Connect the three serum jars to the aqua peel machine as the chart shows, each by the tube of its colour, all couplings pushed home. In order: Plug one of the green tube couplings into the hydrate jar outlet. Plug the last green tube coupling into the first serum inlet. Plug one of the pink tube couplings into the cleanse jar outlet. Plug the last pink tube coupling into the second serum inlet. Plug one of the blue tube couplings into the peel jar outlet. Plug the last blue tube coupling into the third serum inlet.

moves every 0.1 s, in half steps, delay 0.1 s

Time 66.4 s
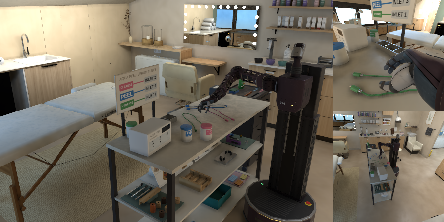C521 R564691747478574436402485516026t512520605i520558606m506559606r491534556l482532550e635640821

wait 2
R500498502502502500500
R496496509504504499500
R493496515506504499500
R491494521508506500500e500482498
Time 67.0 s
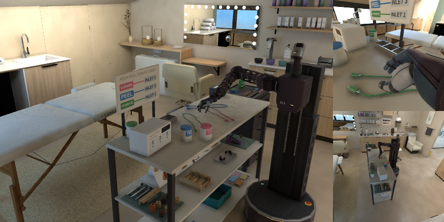C521 R563691749477575438403485517026t512520605i520558606m506559606r491534556l482532550e636639821

R489490524510508500500e500472498
R488488528515510499500e500466498
R485486530515510499500e497464493
R484482529516510499500e496462491
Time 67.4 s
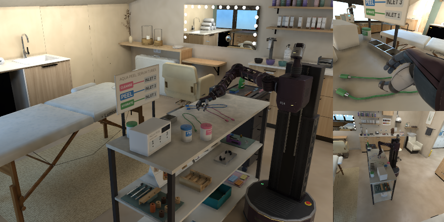C521 R560689755474580446404484522026t512520605i520558606m506559606r491534556l482532550e635633820

R482480529518512500500e494458489
R482476525521512498500e488456481
R484476519521510498500e488452479
R484476509521508498500e482452472
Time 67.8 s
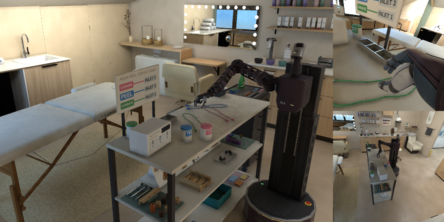C521 R557685761471587459405481527026t512520605i520558606m506559606r491534556l482532550e634624817

R485478501521506496500e478454467
R486480491521504496500e475458462
R488484481522502494500e472460457
R492488470522500494500e467464452
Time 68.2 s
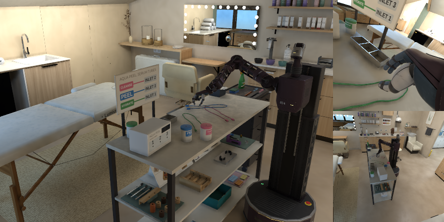C521 R554681760473592473406480527026t512520605i520558606m506559606r491534556l482532550e629615810

R496496460520498492500e466470450
R499502455518498492500e464478447
R505510450519496490500e463484445
R510516445517494487500e463490445
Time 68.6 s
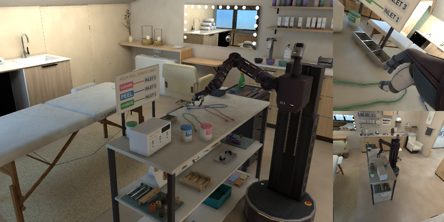C521 R554682751480597487404483522026t512520605i520558606m506559606r491534556l482532550e622610800

R514524442515494487500e464496447
R516528442513494486500e466502448
R520530447511494486500
R523532452509494486500
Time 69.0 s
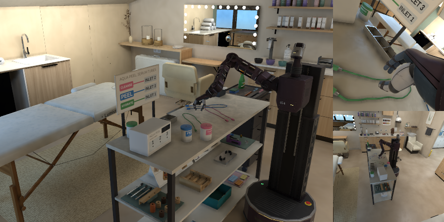C521 R556687742488599494402490518026t512520605i520558606m506559606r491534556l482532550e615610789

R524530456507494487500e477512466
R525528460504494489500e480516471
R521524470504496491500e484516480
R520520476504496491500e487514483
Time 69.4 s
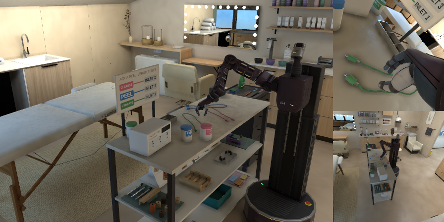C521 R561693734497600499401497514026t512520605i520558606m506559606r491534556l482532550e611612782

R514514483
R510508490501498496500
R505502495
hold
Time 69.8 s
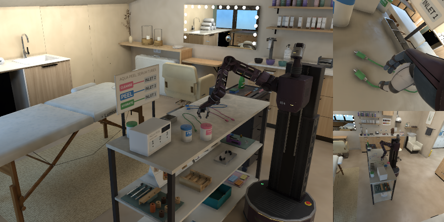C521 R563695732500600500401500512026t512520605i520558606m506559606r491534556l482532550e610613780

hold
R502512490502504500500
R502526480504508499500
R501544467509514498500
R500556461509516498500
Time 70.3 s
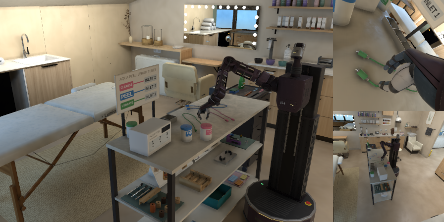C521 R563699730501600502401500516026t512520605i520558606m506559606r491534556l482532550e607614772

R503556468506512499500
R504548480504508501500
R503534495
R502520498t500501500i500498500m500499500
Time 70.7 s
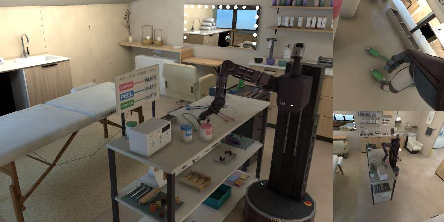C521 R563710724502600507403500524026t512520605i520558606m506559606r491534556l482532550e604619761

R502508500t501507499i500496499m500496499r500500499l500500499
Rt500505500i500494500m500495500r501500500l501500500
Rt500505500i500495500m500495500
Rt500503500i500496500m500495500
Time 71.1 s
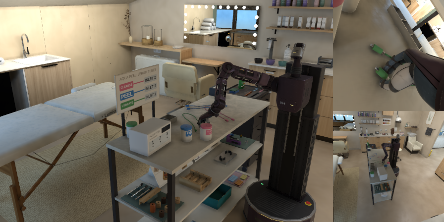C521 R563712724501600506403500524016t513525604i520553606m506554605r492534556l482532550e603620761

Rt500504500i500494500m500495500
Rt500504500m500495500r499500500
Rt500499500i500499500m500495500
Ri500501499m500494500
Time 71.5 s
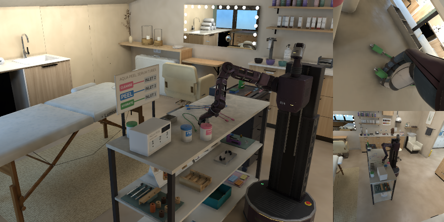C521 R563711724501600506403500524010t513527605i520550606m506549606r492534556l483532550e603620761

Rt500505499i499496499m500498499
R502500498t501515496i499492498m499497498r500501498l500501499
Rt501519494i498490497m499496496r500500497l500500498
R502498498m499494497
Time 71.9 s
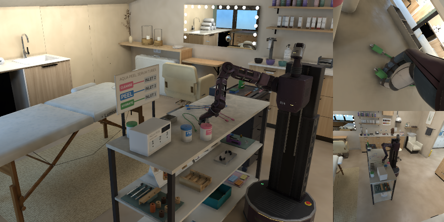C521 R563711724501600506403500524008t512528604i520549606m505548605r491534554l482533549e603620761

R502492500t502516495i498490497r500500498l501500498
R502480500r500500498l501500498
R502456500r500500498
R502430500t503516494i498490496r500500498l500500498
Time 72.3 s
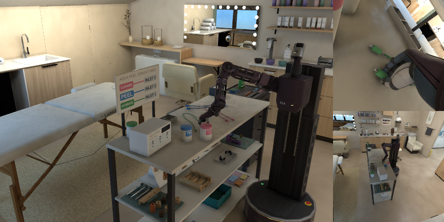C521 R563708724501600506403500524007t512528605i520549606m505547605r492534552l483533547e604618762

R502406498t503517494i498489496m500493497r500500498l500500498
R504400499r500500498
R504430499t503519492i498488495m500493496r500500498l500501498
R502470500t504521492i497487495m499492496r500501498
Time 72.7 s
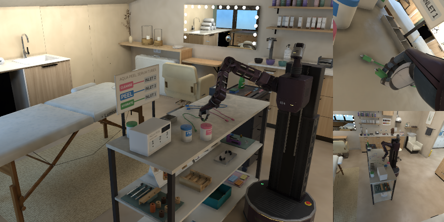C521 R563692724501600506403500524007t512528604i521549606m505547605r492533550l482533545e608609768

Rt503522491m499491495
Rr500501499l500501499
Rr500501499
hold
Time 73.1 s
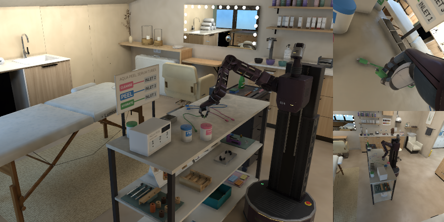C521 R563690724502600506403500524006t511529604i520549606m505546604r492534548l482534543e609609768

Rt503518494i498488496m500493497l500501499
Rt503515495i498490496m500494497r500501499
hold
hold
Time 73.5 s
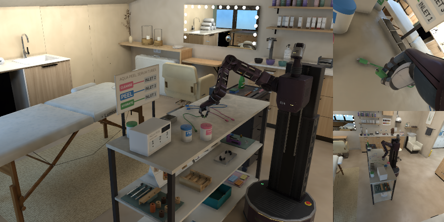C521 R563690724501600506403500524006t511528604i521549606m505546605r492536547l482535542e609609768

hold
R502516500
R502538500
R502564498
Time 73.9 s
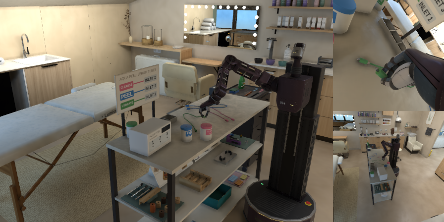C521 R563692724501600506403500524007t511528604i520549606m505546605r492536547l482535542e608610767

R502580498
R502576498t503517494
R502562500t503519493i498489496m500493497
R502540500t504521492i497488496m500492496
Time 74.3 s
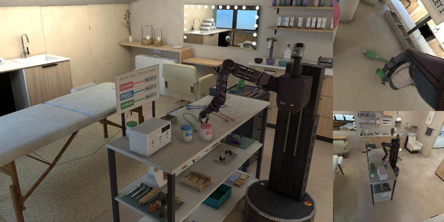C521 R563707724502600507403500524006t511528604i521549606m505546605r492536547l482535542e604618762

R504526501t502514496i498492498m500495498
Rt501504499i499497499m500498499
Rt500499500i500501500m499501500
R502504500t500497500i500503499m500503500
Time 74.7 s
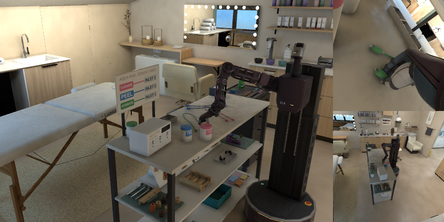C521 R563711724501600506403500524008t512528605i521550606m505547605r492536547l482535542e603620761

Rm500504500
Rt500498500i500502500
Rt500495499i500506500m500507500r500500501l500500501
Rt501495500i500508500m500508501r500500503l500499503
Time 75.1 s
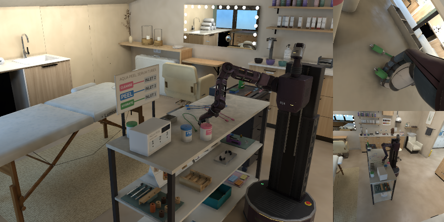C521 R563712724501600506403500524014t511525605i520552606m505550604r492536547l482535542e603620761

Ri499508500r500499503l501497503
Ri500503499r500498505l500499503
Rr500500503l501498503
Ri500499500m500501500r500500503
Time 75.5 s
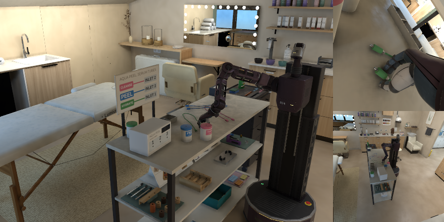C521 R563712724501600506403500524026t512520605i520559605m505558605r492534551l482533546e603620761

Rr500500503l501499502
Rr500500502
Rl500500501
Rr500500501l500500501
Rl500500501
hold
R502500500496494501500l500500501
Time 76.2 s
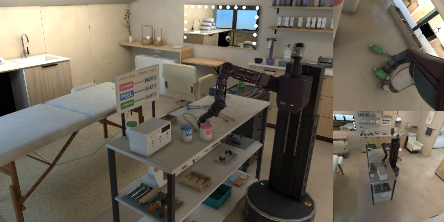C521 R563712724501600506403500524026t512520605i520559605m505558605r492534555l482532549e603620761

R500504500489484502500
R500506502487482501500
R502504502
R502504500498496502500
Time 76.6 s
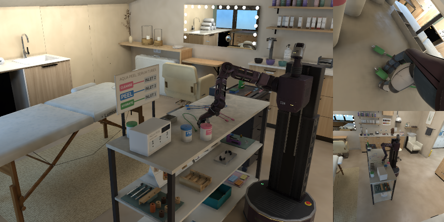C521 R563712724500600500401500515026t513520605i520558605m505558605r492534555l482532550e604621766

hold
hold
hold
R502504500502500502500t500504499i500498499m500498499l500501500
R502502500501500504500t501510498i500495499m500496499r500500499l500501499
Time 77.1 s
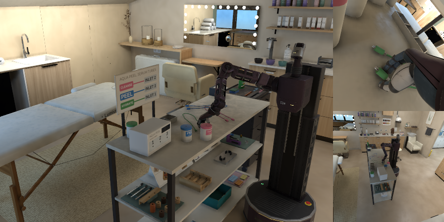C521 R563712724500600500401500514026t513520605i520559605m505558605r492534555l482532550e604621767

R502502500501500504500t501517495i499492498m500493497r499500497l501500498
Rt502520494i499491498m500491497l501500498
Rt501515495i499492498l501500498
Ri499492498m500495499r500500498l500500498
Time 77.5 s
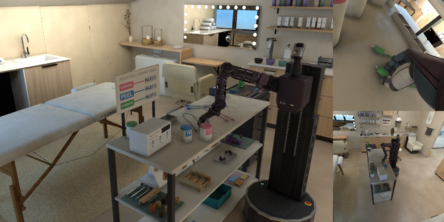C521 R563712724498600500401498514009t513531602i520554604m505552603r491534553l483533548e603622767

R502492498i499490498m499495499r500500498l500500498
R502480500t502513495i499490497m499494498r500500498l500500498e505484503
R502454500t502514495m499493498r500500498
R502428498r500501498l500501498
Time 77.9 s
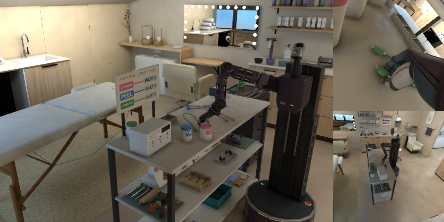C521 R563710724498600500401498515008t513531603i520553605m505551603r491534550l482533546e605619767

R502406498
R502400500t502516494i498490497m500493497r500501498
R502428500
hold
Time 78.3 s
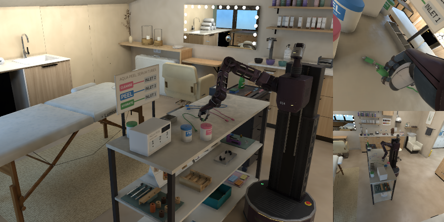C521 R563691724497600500401497514008t513531603i520553605m505550604r492535548l482534544e609610773

R502494498i499489497r500501499l500501499
hold
hold
hold
